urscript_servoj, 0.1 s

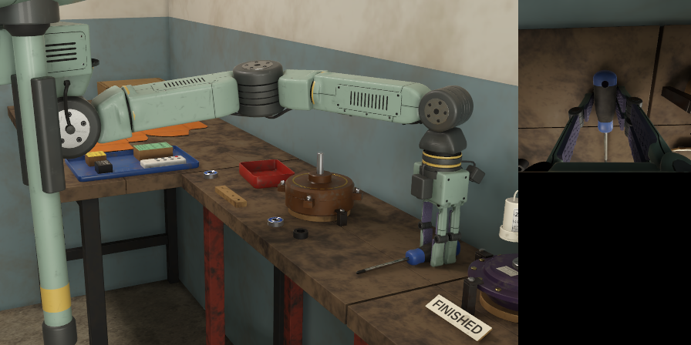R joints 23 97 94 63 82 89 -63, 605 -526 819, 0 0 -100, -39 -92 0, 37. Torso joints 603. Base. Camera -400 -1068 1282, 69 66 -28, 69 -72 0
servoj([0.3947, 1.6953, 1.6444, 1.1036, 1.4242, 1.5619, -1.0918])
rq_move(177)
set_torso([0.603])
set_base([0.000, 0.000, 0.0000])

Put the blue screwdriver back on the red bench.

servoj([0.3925, 1.6972, 1.6449, 1.1112, 1.4270, 1.5588, -1.0977])
rq_move(153)
set_base([0.000, 0.000, -0.0001])
